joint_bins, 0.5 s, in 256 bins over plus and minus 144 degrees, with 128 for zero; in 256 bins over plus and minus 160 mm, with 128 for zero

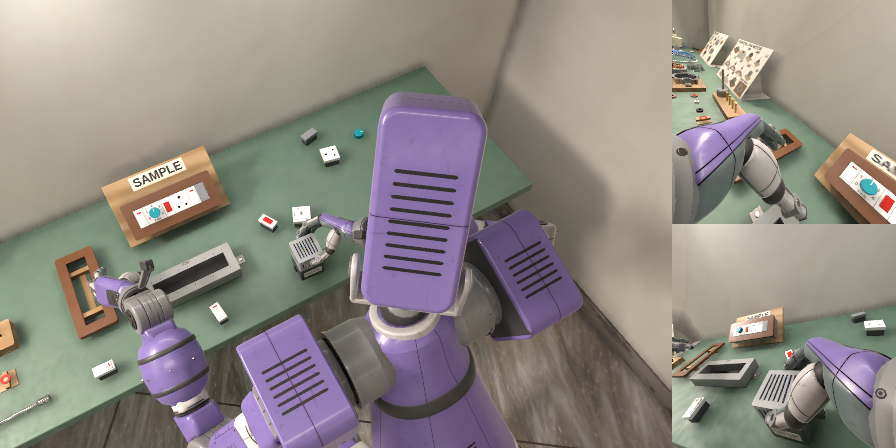R joints 45 45 -52 123 23 -39 88, 436 -4 84, 2 77 -63, 100 -3 0, 56, tips 16 12 125, 21 82 125, 4 83 125, -12 83 122. L joints 29 28 10 112 10 -65 83, 561 380 130, 67 -31 -67, -42 -91 1, 87, tips 15 5 125, 21 -98 126, 4 -98 126, -13 -99 122. Torso joints 441. Base. Camera -155 229 1210, 47 -24 -85, -49 -87 -2

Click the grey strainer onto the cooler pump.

127 127 129 128 126 126 129 109 128 128 128 128 128 128 128 128 128 128 128 128 128 128 128 128 128 128 128 232 128 128 128 128 128 128 128 128 128 128 128 128 128 128 128 128
